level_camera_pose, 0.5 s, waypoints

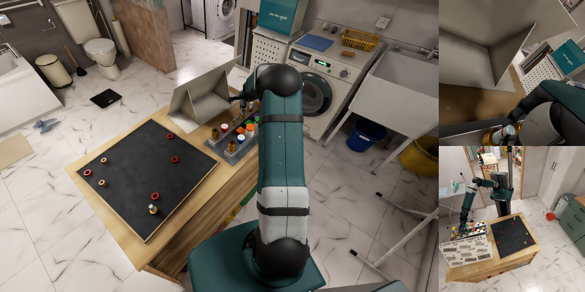R 117 674 771, 0 100 0, 1 0 100, 3, tips 10 32 124, 18 56 125, 7 44 69. Base. Head -18 52. Camera 778, 0 79 62, 100 0 0
R529669443500600500501500600003t500500500i500500500m500500500 B500500500 E500500

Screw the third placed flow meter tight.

R530668443500600500501500600004t494501500i511500500m500500499
